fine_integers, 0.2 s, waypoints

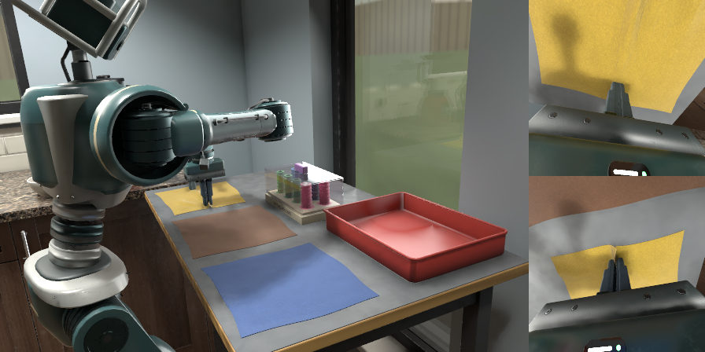R 349 84 14, 1 0 -100, -95 30 0, 2. L 405 261 14, 1 1 -100, -96 29 -1, 0. Base. Camera -274 -924 406, 62 74 -27, 75 -66 -6
34922,8385,1379,-18579,25270,-31,216,40536,26097,1372,-18638,25097,1,0,0,0,0

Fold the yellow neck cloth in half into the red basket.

34876,8345,2210,-18595,25278,-60,0,40584,26150,2049,-18628,25118,-29,0,19,20,-1
